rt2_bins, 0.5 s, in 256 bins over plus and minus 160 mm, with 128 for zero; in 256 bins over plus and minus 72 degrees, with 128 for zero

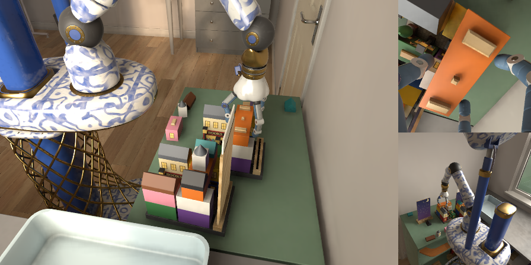R 517 -90 156, 0 0 -100, 99 -16 0, 88, tips 0 -52 147, 44 26 147, -45 26 147. Base. Camera 434 -728 649, -7 76 -65, 100 8 -1

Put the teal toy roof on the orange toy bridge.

0 151 142 157 129 126 128 126 128 134 128 122 124 128 134 124 128 128 128 128
